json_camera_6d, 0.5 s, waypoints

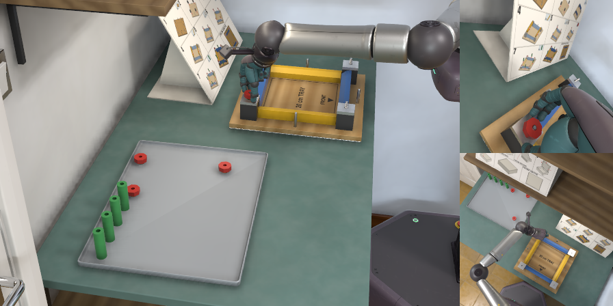R 54 -158 1746, 0 82 58, -23 -56 80, 41, tips 14 19 124, 24 74 125, 7 75 125, -10 40 63, -21 39 59. Base. Camera 1755, 0 -82 -57
{"arm": {"position": [0.054, -0.158, 1.746], "rotation": [-0.973, 0.132, -0.190, -0.231, -0.560, 0.795], "gripper": 0.041, "thumb": [0.014, 0.019, 0.124], "index": [0.024, 0.074, 0.125], "middle": [0.007, 0.075, 0.125], "ring": [-0.010, 0.040, 0.063], "little": [-0.021, 0.039, 0.059]}, "base": [0.000, 0.000, 0.000]}

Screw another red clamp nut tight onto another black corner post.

{"arm": {"position": [0.042, -0.161, 1.693], "rotation": [-0.906, 0.241, -0.349, -0.424, -0.521, 0.741], "gripper": 0.041, "thumb": [0.014, 0.019, 0.124], "index": [0.024, 0.074, 0.125], "middle": [0.007, 0.075, 0.126], "ring": [-0.010, 0.040, 0.066], "little": [-0.021, 0.039, 0.059]}, "base": [0.000, 0.000, 0.000]}
